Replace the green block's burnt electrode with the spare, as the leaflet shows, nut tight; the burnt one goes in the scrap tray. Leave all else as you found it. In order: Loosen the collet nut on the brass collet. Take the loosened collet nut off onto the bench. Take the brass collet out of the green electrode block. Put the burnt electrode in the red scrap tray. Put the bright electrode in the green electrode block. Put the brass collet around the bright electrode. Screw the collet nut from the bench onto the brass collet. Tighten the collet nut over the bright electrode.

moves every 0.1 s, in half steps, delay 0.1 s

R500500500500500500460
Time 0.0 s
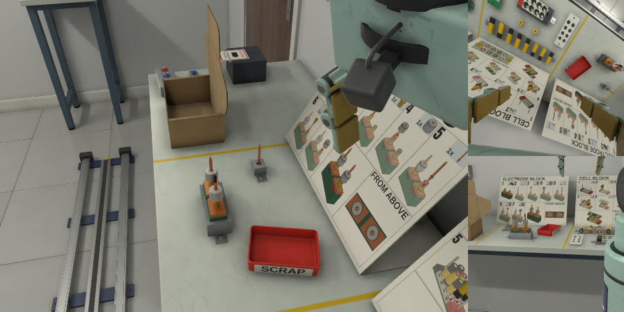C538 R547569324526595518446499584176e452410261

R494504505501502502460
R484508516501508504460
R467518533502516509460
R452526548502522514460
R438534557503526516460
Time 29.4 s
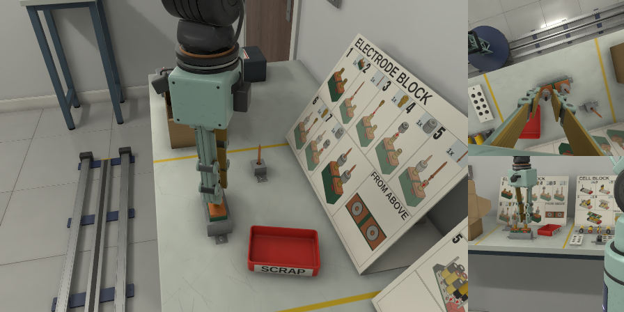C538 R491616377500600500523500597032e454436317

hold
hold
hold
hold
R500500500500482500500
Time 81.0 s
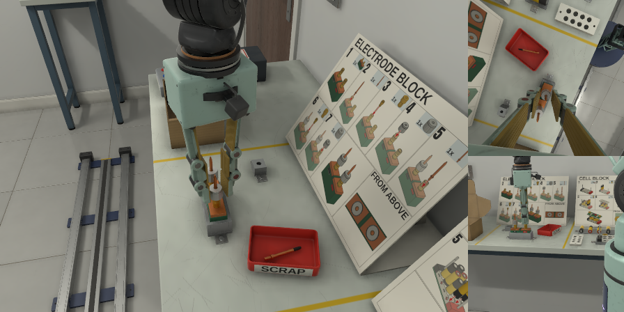C538 R490616377499600500413500451032e455436318

R501500502502420499500
R500500500500420500500
R500500500499420498500
R500500500500418500500
R500498500500418500500
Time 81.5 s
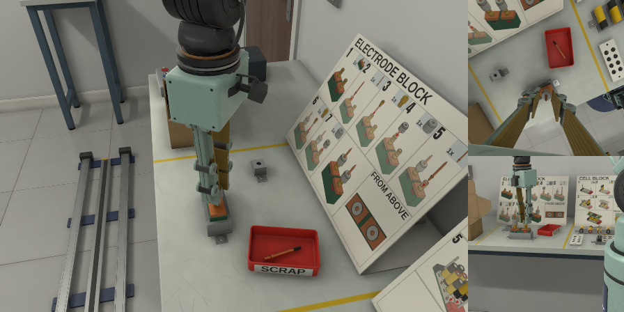C538 R491616377500600500470500405032e455436318

R502500499500420500500
R500500500500420500500
R500500500500420500500
R500500500500420500500
R500500500502428499500
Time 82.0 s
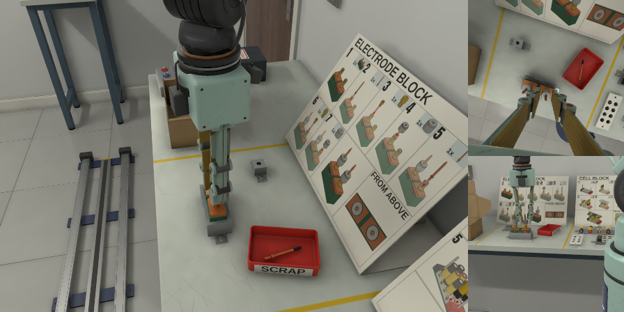C538 R491616377500600500544500410032e455436318

R500500500502460499500
R500500500500488500500
hold
R500500500500502500468
hold
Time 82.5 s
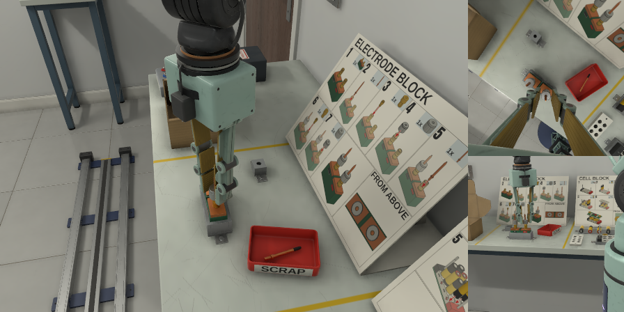C538 R491616377500600500566500425032e455436317

R500500500500500500500
hold
hold
hold
R500500500500510500500
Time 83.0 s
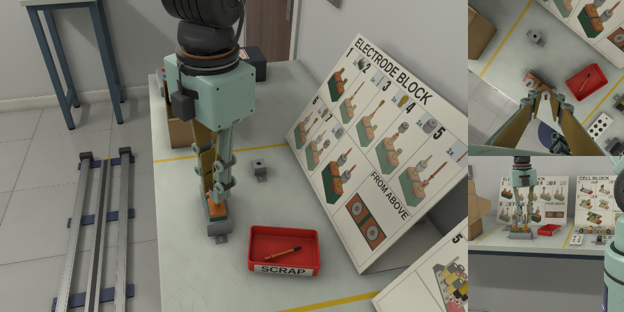C538 R491616377500600500566500425025e455436317

R500500500500540500500
R500500500500568500500
R500500500500580500500
R500500500500582500500
R500500500500580500500
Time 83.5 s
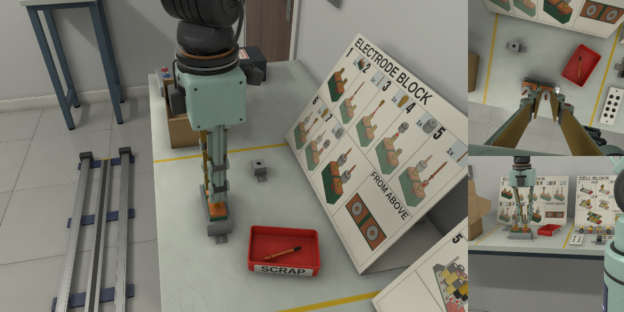C538 R491616377500600500521500402025e455436317

R500500500501580502500
R500500500501582502500
R500500500500582500500
R500500500500580500500
R500500500500580500500
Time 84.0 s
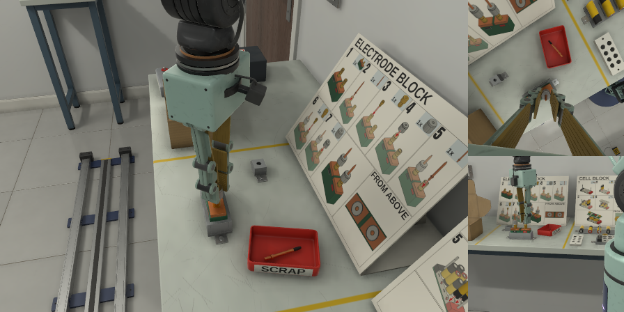C538 R491616377500600500448500415025e455436317

R500500500500582500500
R500500500500582500500
R500500500501580502500
R500500500501580502500
R500500500500582500500
